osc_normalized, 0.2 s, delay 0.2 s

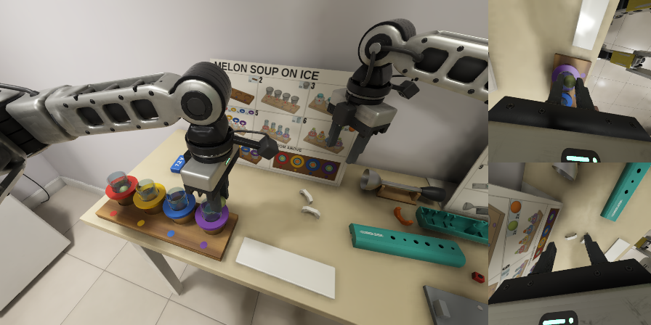R 503 -143 164, 0 -1 -100, -86 -51 0, 54. L 342 102 132, 0 -1 -100, -99 16 0, 23. Base. Head 10 42. Camera 122 15 437, 73 13 -67, 17 -98 0

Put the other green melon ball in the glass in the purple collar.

[0.000, 0.000, 0.000, 0.000, 0.000, 0.000, 0.02, 0.009, 0.031, 0.000, 0.000, 0.000, 0.000, 0.64, 0.000, 0.000, 0.000, 0.000, 0.000]
